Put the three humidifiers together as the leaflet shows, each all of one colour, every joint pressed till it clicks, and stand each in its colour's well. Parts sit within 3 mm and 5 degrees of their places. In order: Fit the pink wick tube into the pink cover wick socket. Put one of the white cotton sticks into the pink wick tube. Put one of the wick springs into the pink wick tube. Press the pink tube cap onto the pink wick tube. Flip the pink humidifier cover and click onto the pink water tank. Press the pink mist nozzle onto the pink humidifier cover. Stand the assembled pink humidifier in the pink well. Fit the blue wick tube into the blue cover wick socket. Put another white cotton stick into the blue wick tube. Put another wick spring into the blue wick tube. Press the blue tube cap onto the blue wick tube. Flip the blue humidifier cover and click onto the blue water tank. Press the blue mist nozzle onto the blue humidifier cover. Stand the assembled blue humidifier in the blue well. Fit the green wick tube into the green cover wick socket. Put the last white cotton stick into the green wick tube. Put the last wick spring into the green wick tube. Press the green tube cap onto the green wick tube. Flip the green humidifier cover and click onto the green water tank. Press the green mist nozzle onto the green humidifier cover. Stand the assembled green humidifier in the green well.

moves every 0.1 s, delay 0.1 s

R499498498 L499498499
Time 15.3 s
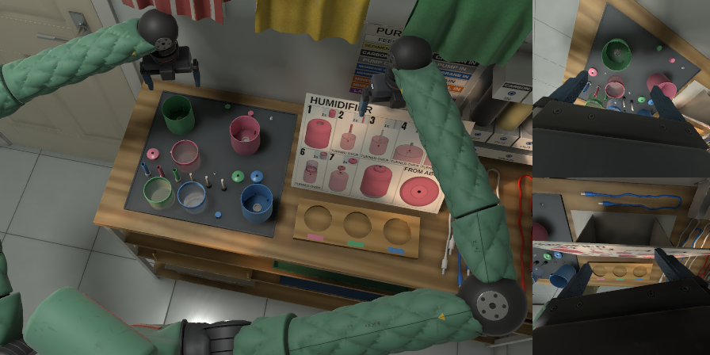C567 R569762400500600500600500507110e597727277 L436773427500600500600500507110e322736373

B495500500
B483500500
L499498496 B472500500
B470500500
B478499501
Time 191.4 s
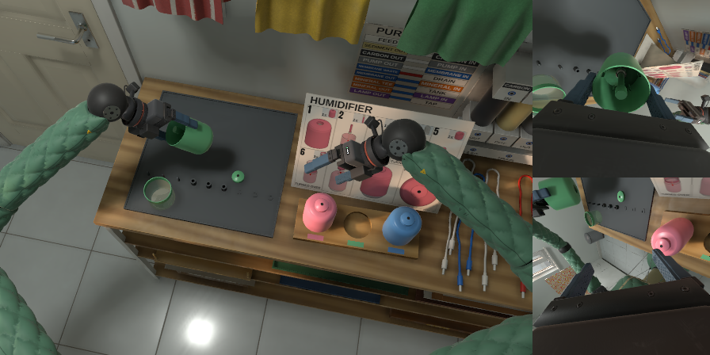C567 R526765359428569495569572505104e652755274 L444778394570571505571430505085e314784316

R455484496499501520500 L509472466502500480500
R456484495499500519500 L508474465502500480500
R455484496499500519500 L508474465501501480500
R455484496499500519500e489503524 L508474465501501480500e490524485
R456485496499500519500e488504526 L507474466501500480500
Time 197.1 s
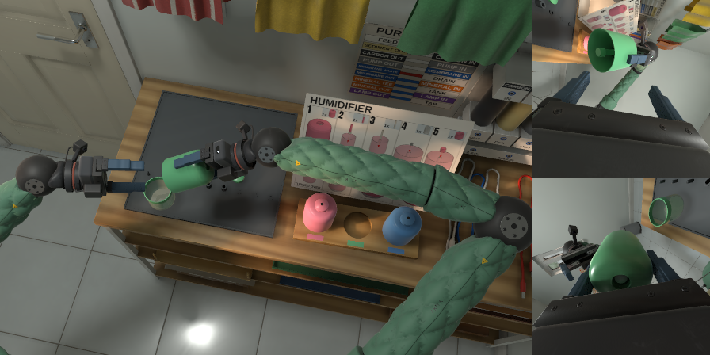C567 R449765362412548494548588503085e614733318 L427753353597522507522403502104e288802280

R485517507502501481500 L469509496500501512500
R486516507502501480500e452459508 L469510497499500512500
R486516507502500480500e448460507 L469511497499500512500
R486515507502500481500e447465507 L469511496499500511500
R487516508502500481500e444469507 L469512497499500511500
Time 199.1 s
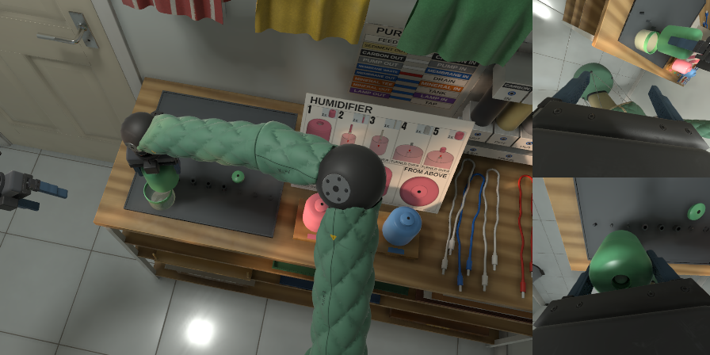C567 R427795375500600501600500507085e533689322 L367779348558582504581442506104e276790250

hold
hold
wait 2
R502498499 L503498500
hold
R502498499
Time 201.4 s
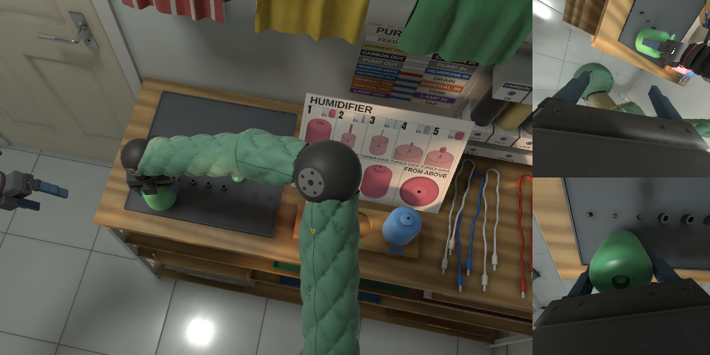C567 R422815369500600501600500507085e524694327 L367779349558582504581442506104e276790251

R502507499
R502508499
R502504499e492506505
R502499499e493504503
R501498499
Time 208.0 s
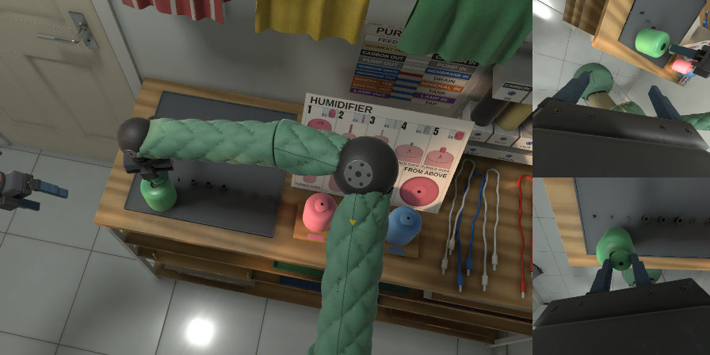C567 R424794370500600500600500507033e542702333 L367779349558582504581442506104e276789250

R498505498
hold
hold
R501499499
hold
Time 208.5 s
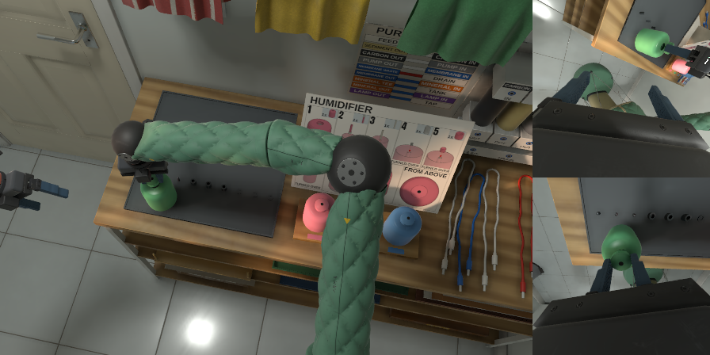C567 R422795369500600500600500507033e539703334 L367779349558582504581442506104e276789251

hold
hold
hold
R501503499
R501508498
R501509498
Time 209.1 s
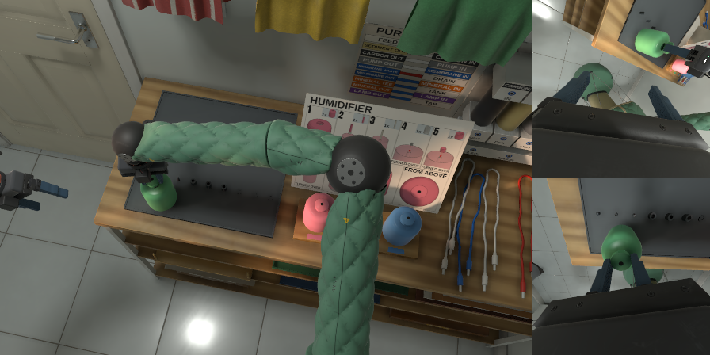C567 R422796369500600500600500507033e539703334 L367779349558582504581442506104e276789250

R502507499
R502506499
R501507499
R501509499e491506505
R501509499
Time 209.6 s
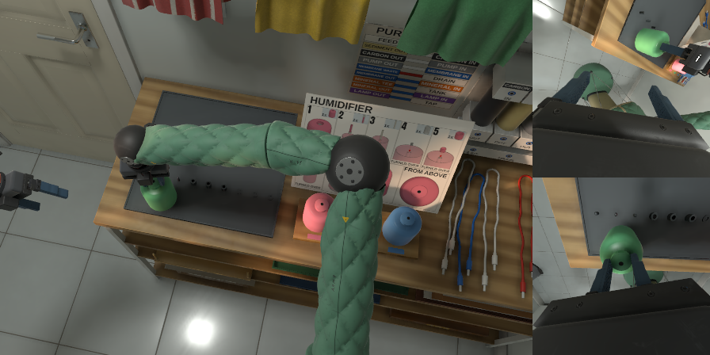C567 R422800369500600500600500507033e539705335 L367779348558582504581442506104e276789250

R501503499
R501498499
hold
hold
R501498498
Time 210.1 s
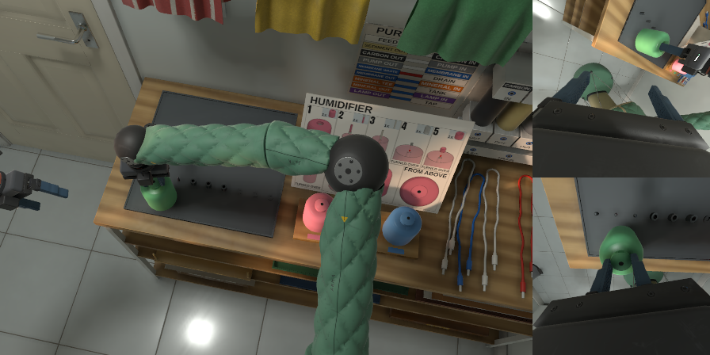C567 R422801369500600500600500507033e539705335 L367779349558582504581442506104e276789251

hold
R501498499500500500540
R501498499500500500540
R501498499500500500540
R501498499500500500540
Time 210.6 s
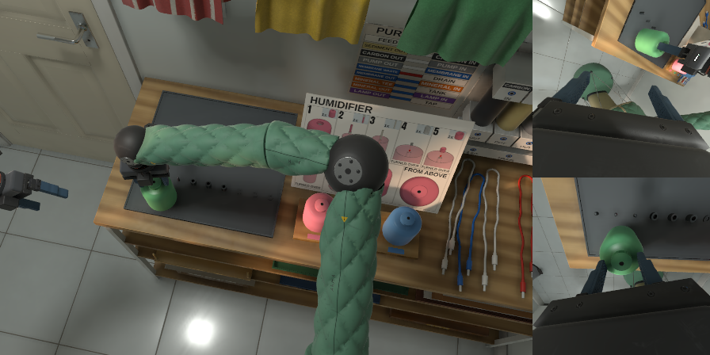C567 R422800369500600500600500507065e538705335 L367779349558582504581442506104e276789250

R501498499500500500530
hold
R501500499
R501508499
R501518499
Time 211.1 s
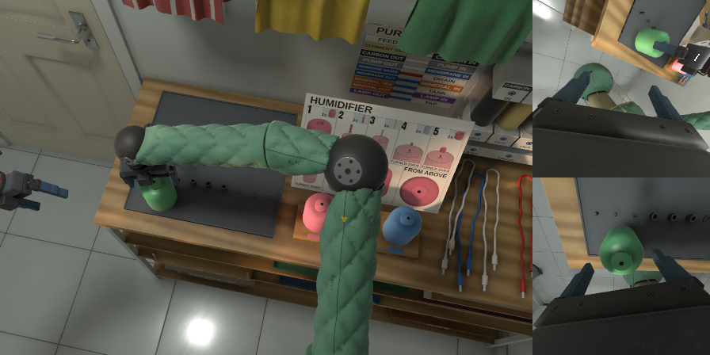C567 R422801369500600500600500507104e538705335 L367779349558582504581442506104e276789250

R501525499e491513510
R502525500e490513510
R501518500
R501510499
R501504499
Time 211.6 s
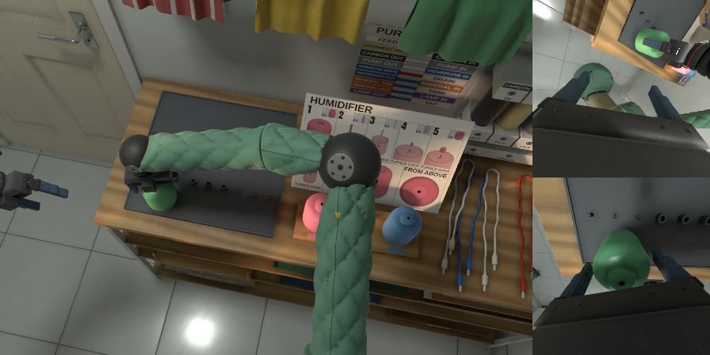C567 R422812369500600500600500507104e536709338 L367779349558582504581442506104e276789250

hold
R501500499
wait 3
R501498499500500500460
R501498499500500500460
R501498499501500501460
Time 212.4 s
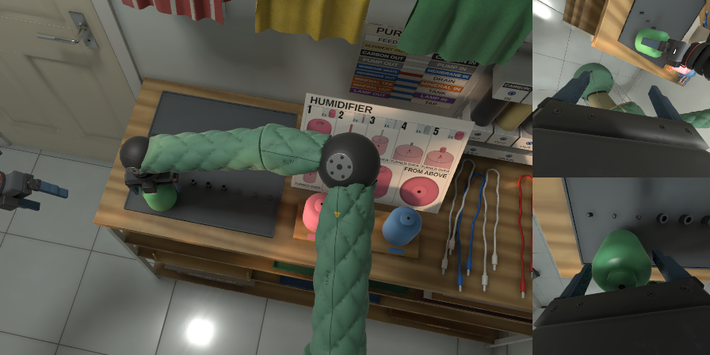C567 R422813369500600500600500507104e536709339 L367779349558582504581442506104e276789250

R501499499501500501460
R501499499500500500490
R501499499500500500490
R502495499500500500490
R503487499
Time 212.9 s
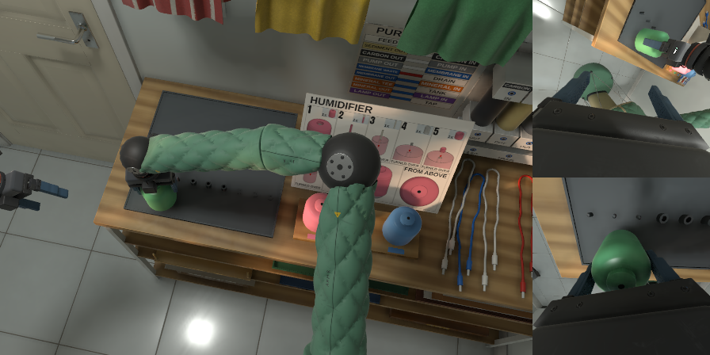C567 R422813369500600500600500507085e536709339 L367779349558582504581442506104e276789250

R512476498500499500500e509495496
R528468497500498500500e525491491
R544464496500497500500e540491488
R552470496500497500500e547495487
R555476496500497500500e548498487
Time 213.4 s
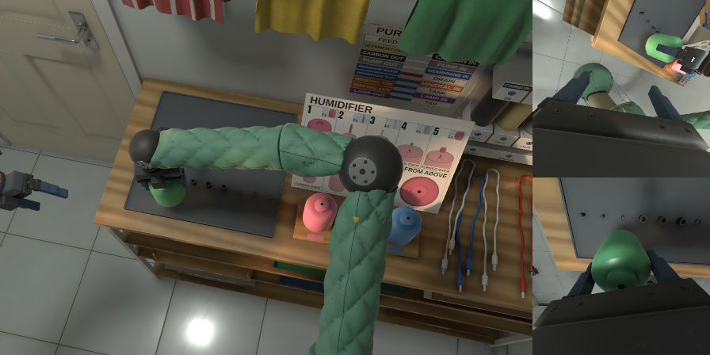C567 R430804368500600500600500509085e548704334 L367779349558582504581442506104e276789251

R556481496e549501486
R557482496499498500500e548502485
R558484496499497499500e549505483
R557484496500497500500e548507482
R558485496500497499500e548509480
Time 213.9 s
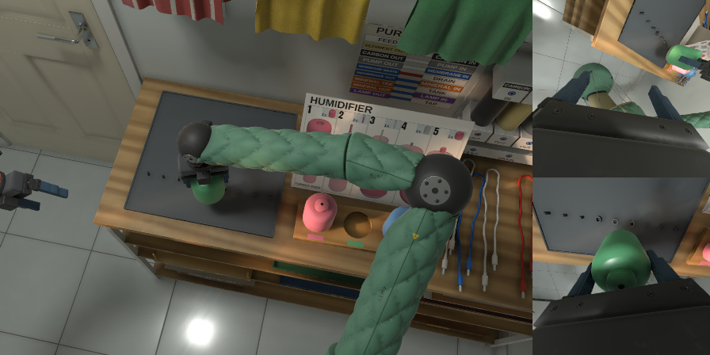C567 R461792366499600500599501515085e576703323 L367779349558582504581442506104e276789250

R559484496500497499500e547510478
R558485496500497499500e546512477
R559484495500498500500e546514475
R558485496500498500500e544515475
R559485496499497500500e542517474
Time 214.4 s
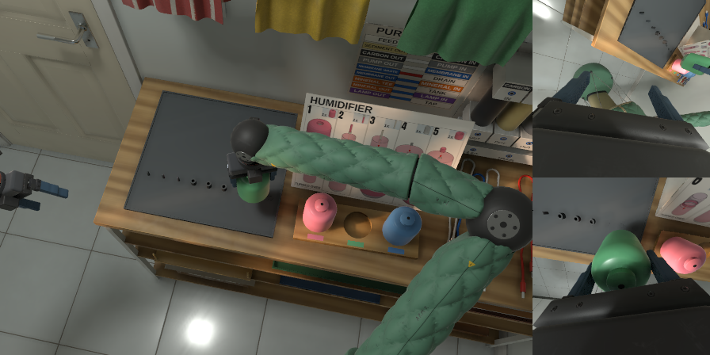C567 R491785364499600501598500520085e603708309 L367779349558582504581442506104e276789250

R558485496499497499500e540518473
R558485496500497499500e538521473
R557485496e536522473
R558486496500498500500e535524472
R559488495500497500500e535533476
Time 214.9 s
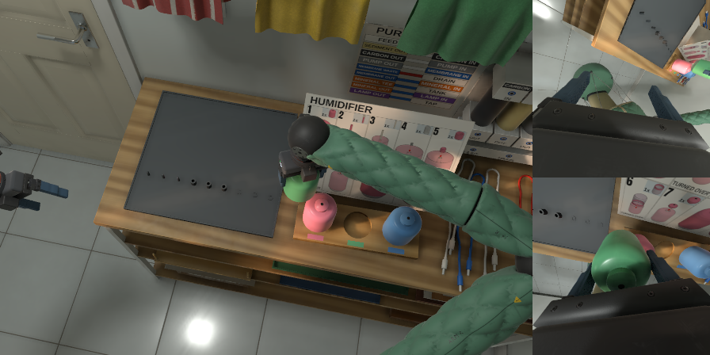C567 R521778362499600500597500525085e626718292 L367779349558582504581442506104e276789250

R559493495500497499500e535542480
R559501496500497499500e531541479
R555514497499497499500e527538479
R545528497499497500500e522535482
R531541498e516531489
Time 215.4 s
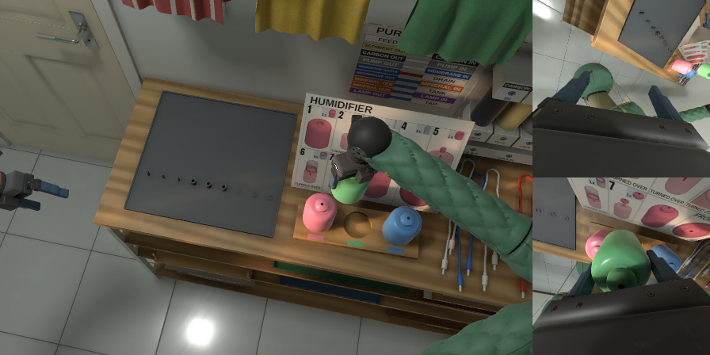C567 R550777360499600500595501530085e645738278 L368779349558582504581442506104e276789250

R517549498500498499500e510525496
R506543499e505519503
R501533499e504520506
R500521499
R500513498
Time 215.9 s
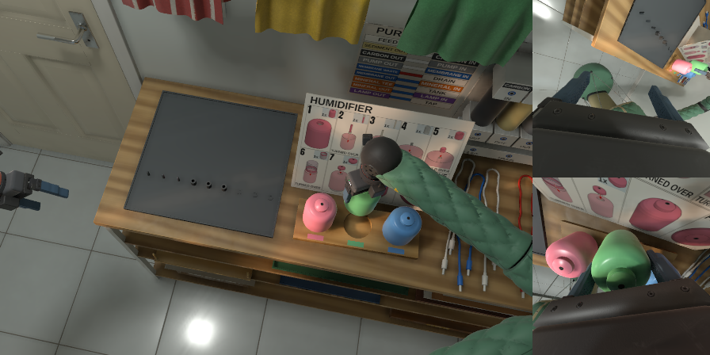C567 R559799360500600499595500533085e651752274 L368779349558582504581442506104e276789250

R500507499
R500503499
R500501499
R500500499
hold
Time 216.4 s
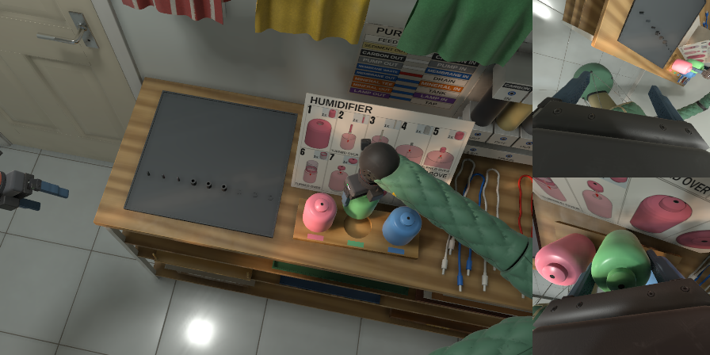C567 R559804360500600499595500532085e651755274 L368779349558582504581442506104e276789250

hold
hold
hold
hold
R499499499
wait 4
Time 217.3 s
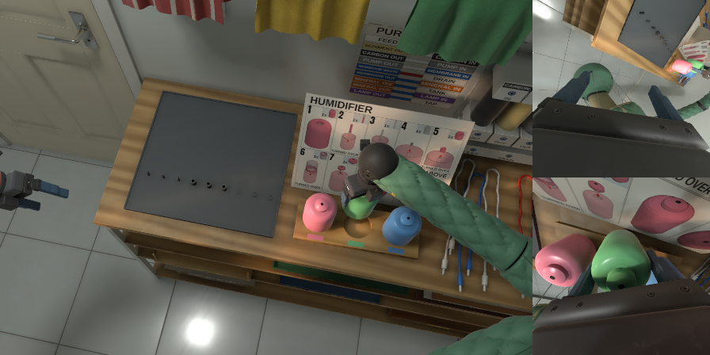C567 R558804360500600499595500532085e651755275 L368779349558582504581442506104e276789250

R501501485
R502504473
R503510470501500501500
R502513476
R501513486
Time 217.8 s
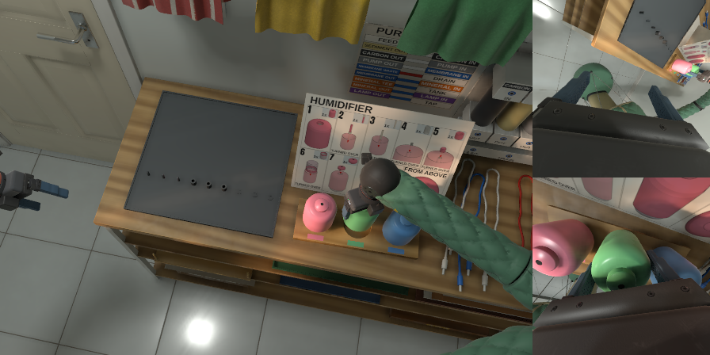C567 R559807351500600501595500533085e654760269 L368779348558582504581442506104e276789250

R500509495
R500508499
R500507499
hold
R500500499
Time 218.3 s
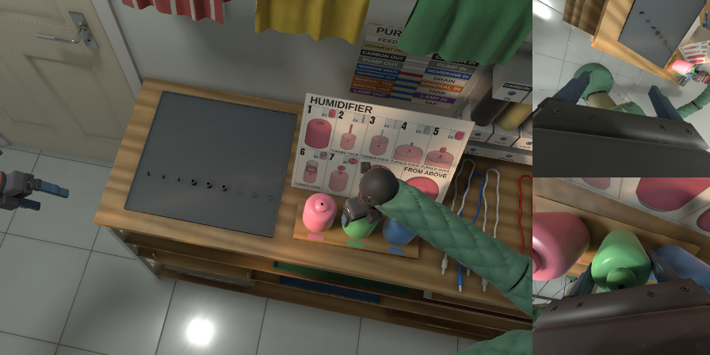C567 R559813349500600500595500533085e656764267 L368779349558582504581442506104e276789250

hold
hold
R501500499500500500525
hold
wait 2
R500499499
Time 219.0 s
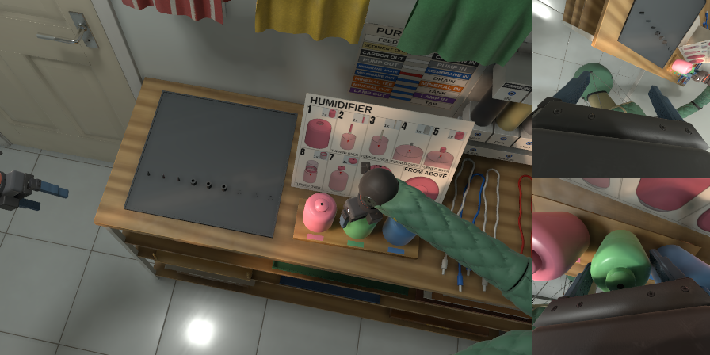C567 R559813349500600500595500533095e656764267 L368779349558582504581442506104e276789250

Re498493503
R500496499
R500486499
R500474499
R500462498
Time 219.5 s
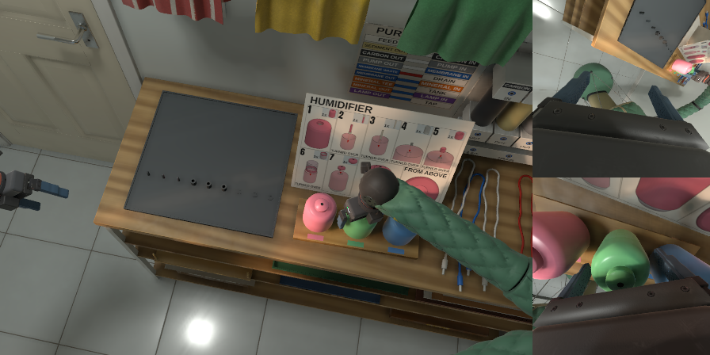C567 R559811348500600500595500533110e656762267 L368779349558582504581442506104e276789250

R500453497
R501449493e496483501
R501449488e497483498
R502453480e499488495
R502458475e500492494
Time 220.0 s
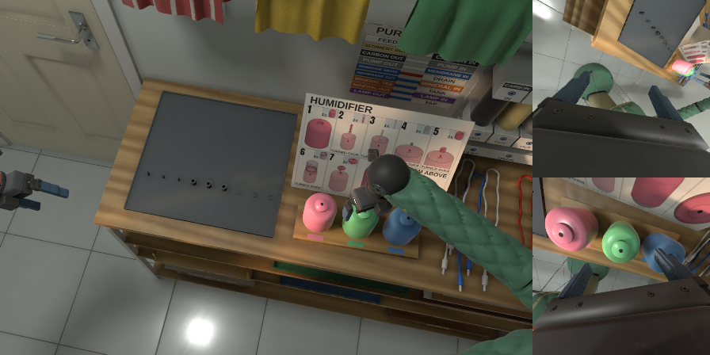C567 R559791347500600500595500533110e655756266 L368779349558582504581442506104e276789250

R503468475
R502480480
R501491489
hold
R500499499
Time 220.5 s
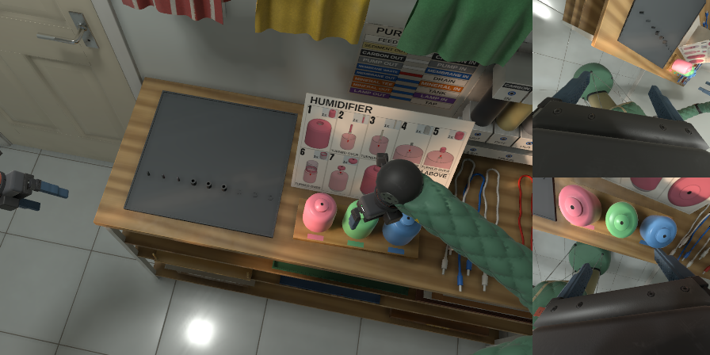C567 R560774336500600500595500533110e656756262 L368779348558582504581442506104e276789250

hold
hold
hold
hold
hold
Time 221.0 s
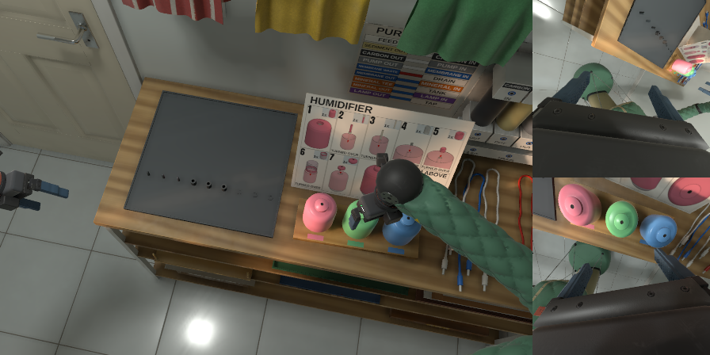C567 R560774336500600500595500533110e656755262 L368779349558582504581442506104e276789250

hold
hold
hold
hold
hold
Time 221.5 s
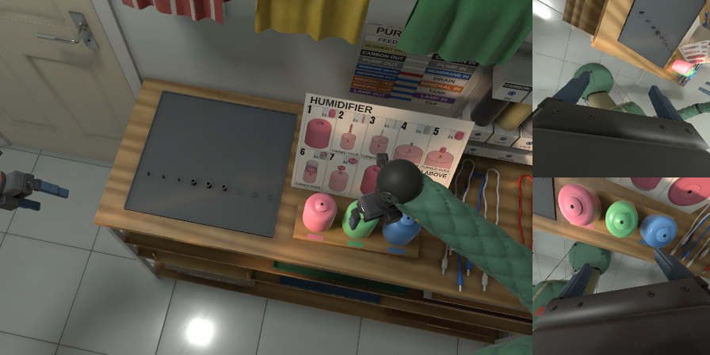C567 R560774336500600500595500533110e656755262 L368779349558582504581442506104e276789250

done
